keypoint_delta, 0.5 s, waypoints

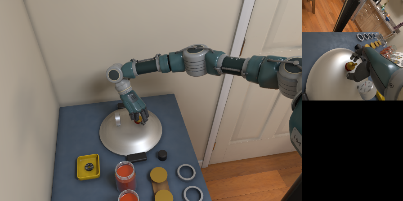R -54 862 770, -1 100 0, 71 0 -70, 46, tips 15 16 124, 24 77 125, 6 77 125, -10 41 66, -21 39 60. Base. Camera 944, 0 70 71, 100 0 0

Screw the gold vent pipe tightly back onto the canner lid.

R499500499527500477476500526t501514499i500486500m500486499l500500500 B500500500
